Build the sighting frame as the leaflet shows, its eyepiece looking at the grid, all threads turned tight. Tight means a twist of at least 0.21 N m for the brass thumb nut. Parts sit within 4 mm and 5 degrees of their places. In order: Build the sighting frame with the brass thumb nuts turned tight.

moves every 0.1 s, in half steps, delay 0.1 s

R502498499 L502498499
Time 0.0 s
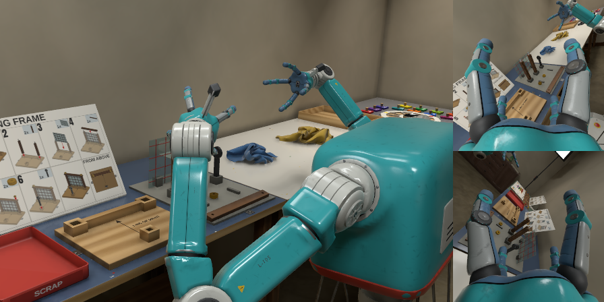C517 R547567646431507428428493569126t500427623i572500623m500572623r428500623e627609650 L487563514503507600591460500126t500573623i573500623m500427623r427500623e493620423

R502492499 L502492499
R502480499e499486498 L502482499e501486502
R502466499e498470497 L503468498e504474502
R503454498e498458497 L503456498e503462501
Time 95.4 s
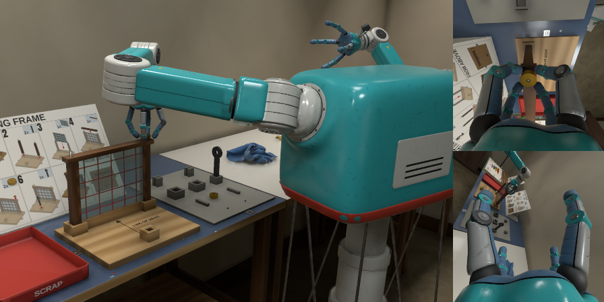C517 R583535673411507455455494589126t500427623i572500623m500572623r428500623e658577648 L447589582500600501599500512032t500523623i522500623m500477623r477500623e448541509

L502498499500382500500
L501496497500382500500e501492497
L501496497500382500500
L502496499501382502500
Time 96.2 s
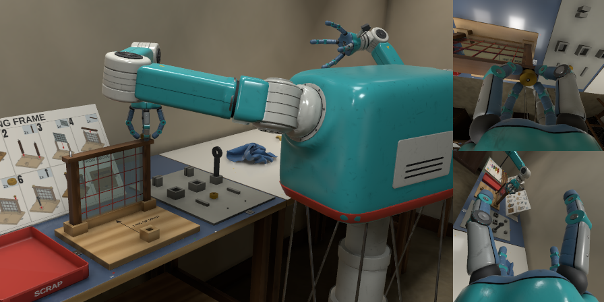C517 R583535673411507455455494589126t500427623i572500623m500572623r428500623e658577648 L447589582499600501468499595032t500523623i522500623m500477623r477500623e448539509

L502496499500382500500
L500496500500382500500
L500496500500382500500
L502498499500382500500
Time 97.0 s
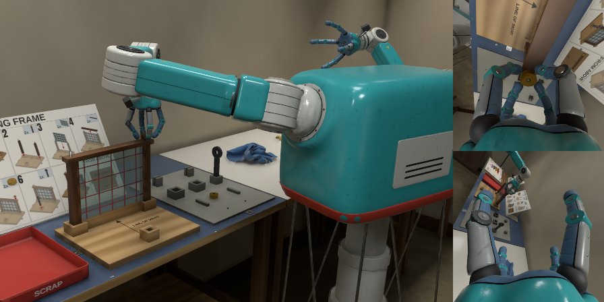C517 R583535673411507455454494589126t500427623i572500623m500572623r428500623e658577648 L447589582499600501413500450032t500523623i522500623m500477623r477500623e449536508

L502496499500414500500
L502498499500446500500
L501498497500474500500
hold
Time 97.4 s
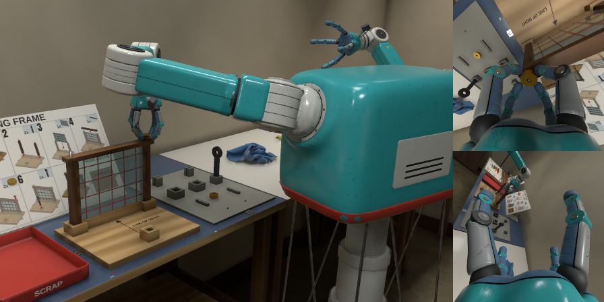C517 R583535673411507455454494589126t500427623i572500623m500572623r428500623e658577648 L447589582499600500460500408032t500523623i522500623m500477623r477500623e449536509

hold
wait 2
L500496500t500496500i495500500m500504500r505500500
hold
Lt500496500i495500500m500504500r505500500
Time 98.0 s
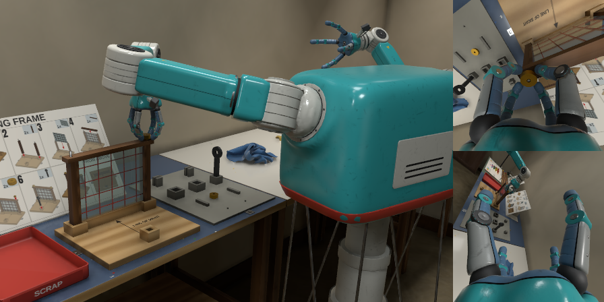C517 R583535673411507455455494589126t500427623i572500623m500572623r428500623e658577648 L447589581499600500463500407030t500522623i521500623m500478623r478500623e449536509

L501498497502506499500t500496500i495500500m500504500r505500500
L501498497502530499500t500501500i500500499m500504500r500500499
L501498497500556500500t500498499i495500498m500503499r505500498
L499498498498580501500t500493497i488500494m500510495r512500494
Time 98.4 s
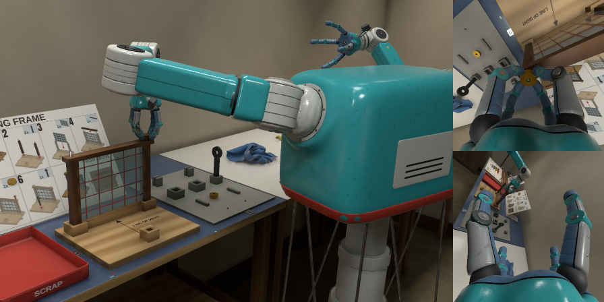C517 R583535673411507455455494589126t500427623i572500623m500572623r428500623e658577648 L447589581500600501455501411024t500519623i518500624m500481623r481500624e449536508

L500498500500594500500t500487494i481500491m500516491r519500491
L502496499500600500500t500487493i480500489m500518490r520500489
L501496497501602502500m500517491r519500490
L502496499501604502500t500488494
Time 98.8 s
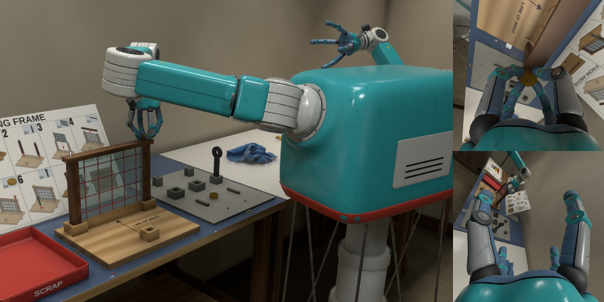C517 R583535673411507455454494589126t500427623i572500623m500572623r428500623e658577648 L446590581500600500409500458021t500517622i517500623m500483622r483500623e449537509

L502496499500602500500
L502496499500604500500e500500500
L502496499500604500500
L501496497500602500500
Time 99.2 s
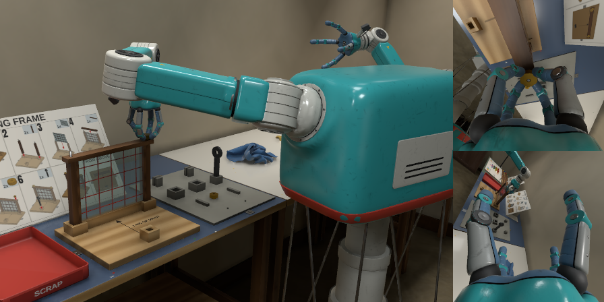C517 R583535673411507455454494589126t500427623i572500623m500572623r428500623e658577648 L446590582500600501406499533020t500517622i517500623m500483622r483500623e448538509

L501496497500602500500
L502496499501604502500
L502496499501602502500
L502496499500588500500
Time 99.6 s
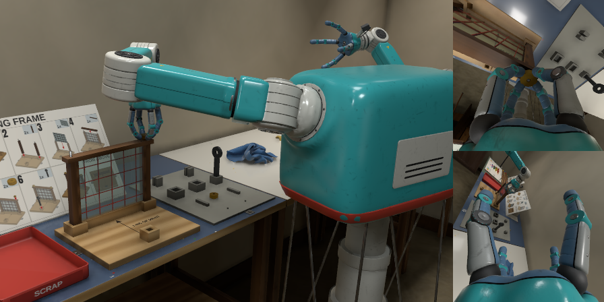C517 R583535673411507455455494589126t500427623i572500623m500572623r428500623e658577648 L446590581500600501455499589020t500517622i517500623m500483622r483500623e448539509

L501496497500574500500
L501496497500568500500e501494497
L501496497500566500500
L502496499500566500500
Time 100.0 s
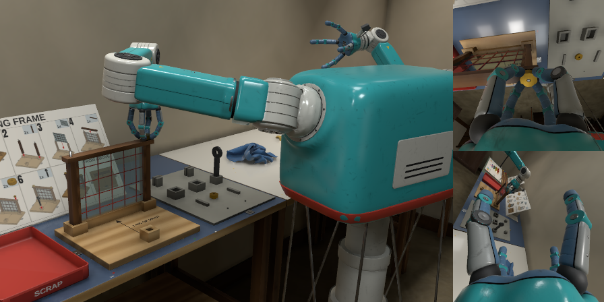C517 R583535673411507455454494589126t500427623i572500623m500572623r428500623e658577648 L446590581500600500519500598020t500517622i517500623m500483622r483500623e448539508

L502496499500566500500
L502496499500568500500
L502496499501566502500
L501496497501556502500
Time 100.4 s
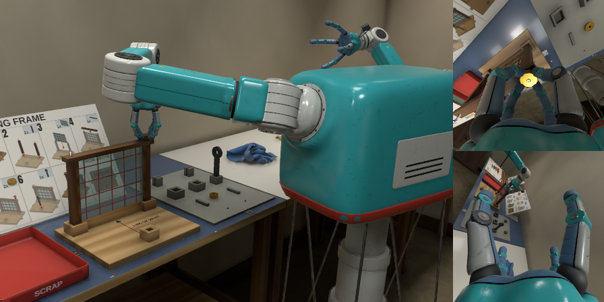C517 R583535673411507455454494589126t500427623i572500623m500572623r428500623e658577648 L446590581500600500559500581020t500517622i517500623m500483622r483500623e448540509

L501496497500546500500
L502496499500540500500
L502496499500540500500
L502496499500540500500
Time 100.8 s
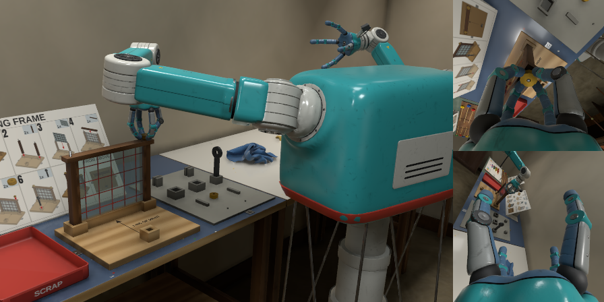C517 R583535673411507455454494589126t500427623i572500623m500572623r428500623e658577648 L446590582499600501584500554020t500517622i517500623m500483622r483500623e448540509

L501496497500540500500
L501496497500542500500
L502496499500540500500
L502496499500530500500
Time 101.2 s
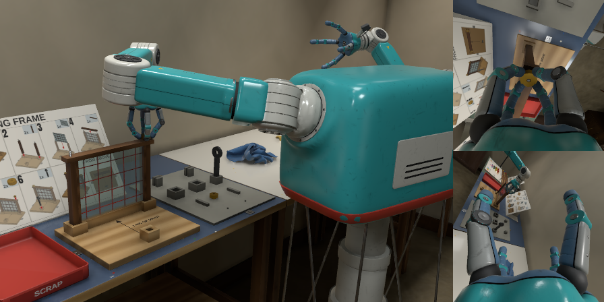C517 R583535673411507455455494589126t500427623i572500623m500572623r428500623e658577648 L446590581500600501596500526020t500517622i517500623m500483622r483500623e448541509

L501496497500518500500i481501490r519501490
L501496497500514500500
L502496499500514500500
L502496499500514500500
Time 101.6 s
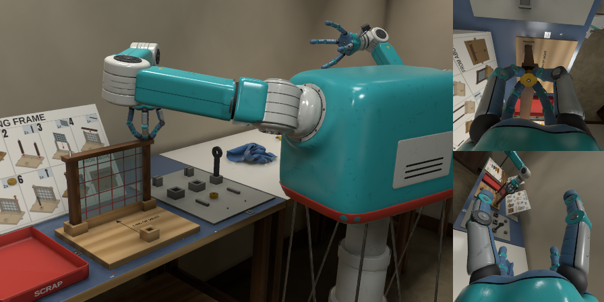C517 R583535673411507455455494589126t500427623i572500623m500572623r428500623e658577648 L446590581500600500599500510020t500517622i517500623m500483622r483500623e448541509

L502496499500516500500i481501490r519501490
L502496499500498500500i481501490r519501490
L502496499500492500500i481501490r519501490
Li481501490r519501490
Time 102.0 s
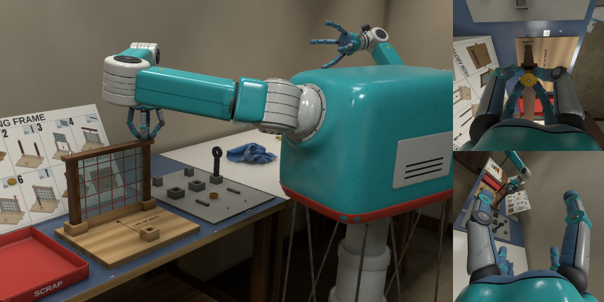C517 R583535673411507455455494589126t500427623i572500623m500572623r428500623e658577648 L446590582500600500600500505020t500517622i517500623m500483622r483500623e448541509

Li481501490r519501490
Li481501490r519501490
Lt500490495i484501492m500515492r516501492
Lt500496498i493501497m500506497r507501497
L502498499500502500500t500501500i501500500m500499500r499500500
Lt500502500i502500500m500498500r498500500
Lt500503500i503500500m500497500r497500500
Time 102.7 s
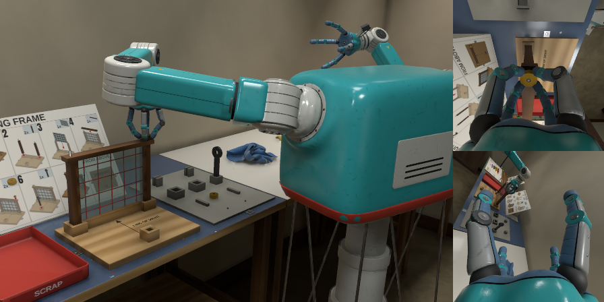C517 R583535673411507455454494589126t500427623i572500623m500572623r428500623e658577648 L447590582500600500600500506022t500518622i518500623m500482622r482500623e448541509

Lt500504500i504500500m500497500r497500500
L502494499t500505500i506500500m500495500r494500500
L508484498500496500500m500495500
L516474501500492500500
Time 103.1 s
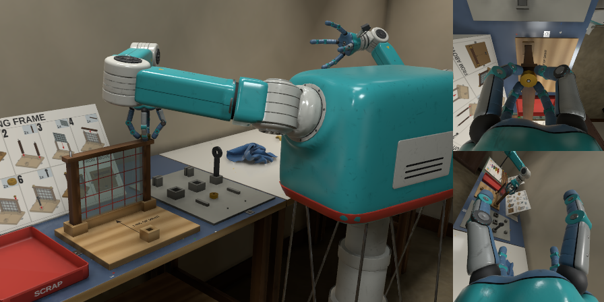C517 R583535673411507455454494589126t500427623i572500623m500572623r428500623e658577648 L447590582500600500600500506031t500523622i522500623m500478623r478500623e448541509

L538466503500480500500t500502500i502500500
L562460506500464500500t500501501
L588468512500450500500
L607484518500438500500
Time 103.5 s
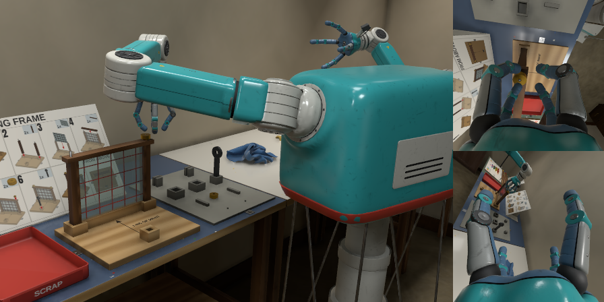C517 R583535673411507455454494589126t500427623i572500623m500572623r428500623e658577648 L454583583500600500598500521037t500525623i525500623m500475623r474500623e449539511

L608510525500432500500
L600534531500430500500m500500501
L583560538500428500500
L567582542500428500500e516532561
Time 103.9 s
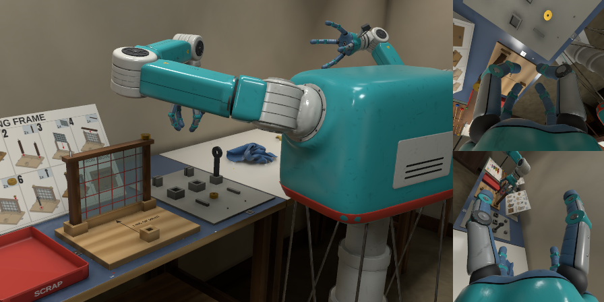C517 R583535673411507455455494589126t500427623i572500623m500572623r428500623e658577648 L477585588499600500577500564037t500525623i526500623m500475623r474500623e451539521

L552598543500430500500
L541604544502430499500
L532606544502430499500
L529606541500432500500
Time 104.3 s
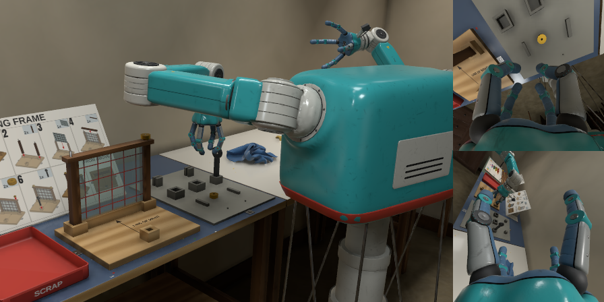C517 R583535673411507455455494589126t500427623i572500623m500572623r428500623e658577648 L489606598500600500533500594037t500525623i526500623m500475624r474500623e455548534

L526600536500442500500
L521590527501456502500
L513572516503470501500
L506554508503484501500
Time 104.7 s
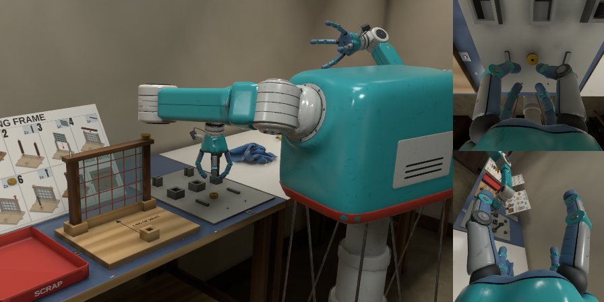C517 R583535673411507455455494589126t500427623i572500623m500572623r428500623e658577648 L494628607500600499491501600037t500525623i526500623m500475624r474500623e461562544

L504536503
L502520499
L501508497500500500500
hold
